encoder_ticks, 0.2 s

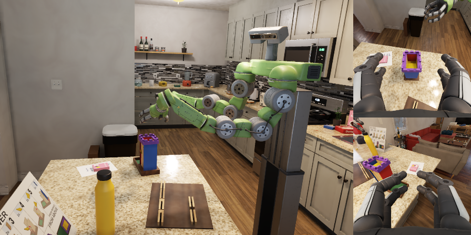R joints 48 17 76 2 101 -105 40, 618 -449 1202, 74 56 -37, 60 -80 0, 20, tips 19 -18 147, 18 18 147, -18 18 147, -18 -18 146. L joints -7 29 51 42 91 -116 74, 648 -76 1267, 15 -81 -57, -98 -17 -1, 123, tips 19 70 147, 18 -70 147, -18 -70 147, -18 70 147. Torso joints 837. Base. Camera 811 1318 1620, -20 -95 -24, -98 19 4
2597,2241,2917,2065,3199,849,2498,20,19,-18,147,18,18,147,-18,18,147,-18,-18,146,1964,2376,2630,2524,3080,723,2889,123,19,70,147,18,-70,147,-18,-70,147,-18,70,147,837,0,0,2048

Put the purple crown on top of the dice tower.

done
